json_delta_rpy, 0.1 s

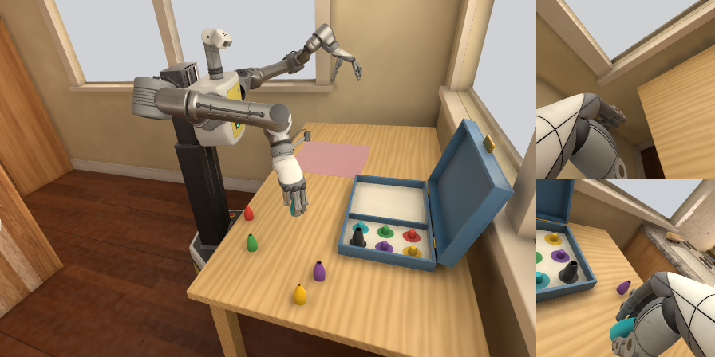R 441 -634 105, 0 0 -100, 35 -94 0, 21, tips 15 31 134, 26 67 135, 7 70 136, -11 43 65. L 626 250 245, 0 0 -100, -100 0 0, 104, tips 9 10 133, 25 -112 135, 6 -113 135, -11 -113 131. Base. Camera 511 -1306 601, -18 84 -51, 98 15 -9

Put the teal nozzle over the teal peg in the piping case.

{"right": {"position": {"x": 21.6, "y": 3.1, "z": -0.3}, "rotation": {"roll": 0.1, "pitch": 0.1, "yaw": 1.5}, "grip": 0.06, "thumb": {"thumb_x": -0.5, "thumb_y": -1.7, "thumb_z": 0.6}, "index": {"index_x": 0.0, "index_y": 1.1, "index_z": 0.5}, "middle": {"middle_x": -0.1, "middle_y": 1.6, "middle_z": 0.0}, "ring": {"ring_x": 0.0, "ring_y": 0.1, "ring_z": -1.0}}, "left": {"position": {"x": 0.3, "y": -0.3, "z": -0.1}}}
